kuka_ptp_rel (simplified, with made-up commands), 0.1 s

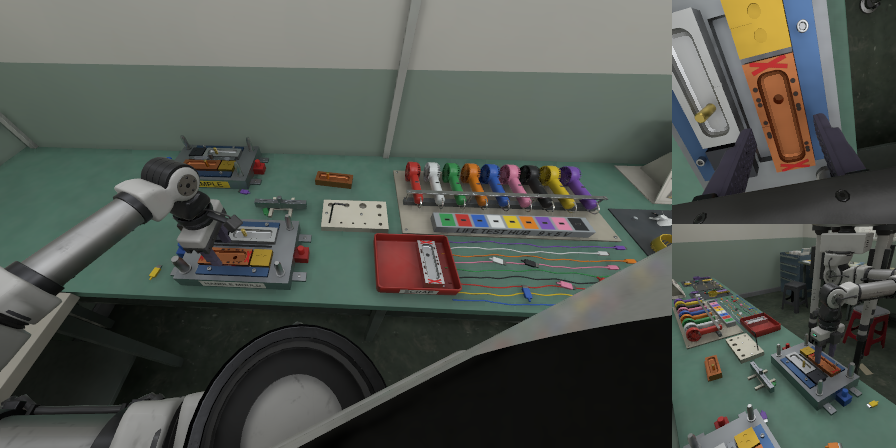R joints -77 96 90 122 85 87 70, 635 111 82, 0 0 -100, -91 42 0, 56. Torso joints 601. Base. Head -22 52. Camera 240 -28 586, 57 -23 -79, -38 -93 0

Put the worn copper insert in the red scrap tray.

PTP_REL {A1 -0.03, A2 -0.18, A3 0.31, A4 -0.01, A5 0.31, A6 -0.17, A7 0.06}
